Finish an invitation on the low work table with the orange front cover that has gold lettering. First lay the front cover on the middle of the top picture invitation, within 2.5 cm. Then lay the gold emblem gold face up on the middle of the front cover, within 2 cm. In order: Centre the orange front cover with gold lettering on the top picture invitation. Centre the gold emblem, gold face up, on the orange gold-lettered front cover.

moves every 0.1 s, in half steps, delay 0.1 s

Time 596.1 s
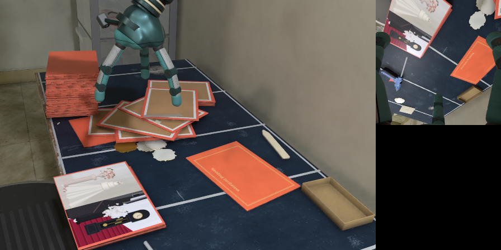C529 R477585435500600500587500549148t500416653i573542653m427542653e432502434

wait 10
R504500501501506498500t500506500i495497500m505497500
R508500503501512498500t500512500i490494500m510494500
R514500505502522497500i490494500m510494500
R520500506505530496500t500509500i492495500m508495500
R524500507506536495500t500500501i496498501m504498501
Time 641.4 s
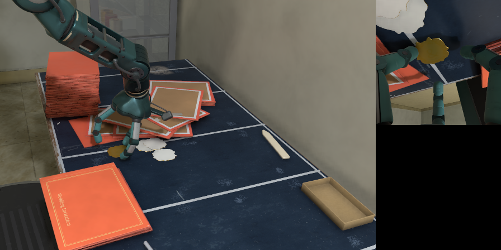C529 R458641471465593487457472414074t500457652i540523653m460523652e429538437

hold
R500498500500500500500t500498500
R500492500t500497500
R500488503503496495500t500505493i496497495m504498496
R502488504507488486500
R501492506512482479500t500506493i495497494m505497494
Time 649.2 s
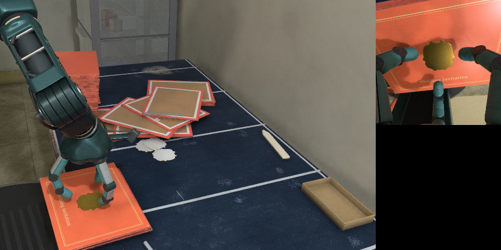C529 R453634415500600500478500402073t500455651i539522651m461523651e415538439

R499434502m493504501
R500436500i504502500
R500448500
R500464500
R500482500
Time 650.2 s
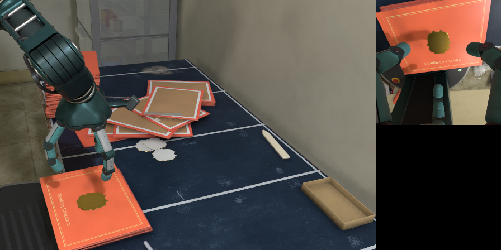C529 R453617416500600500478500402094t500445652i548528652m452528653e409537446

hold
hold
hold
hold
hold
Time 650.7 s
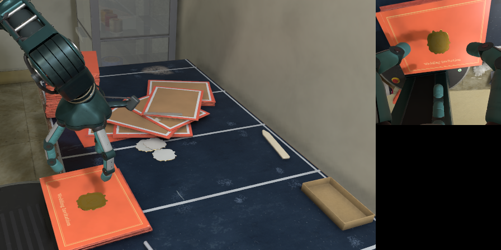C529 R453617416500600500478500402094t500445652i548528652m452528653e409537446

done
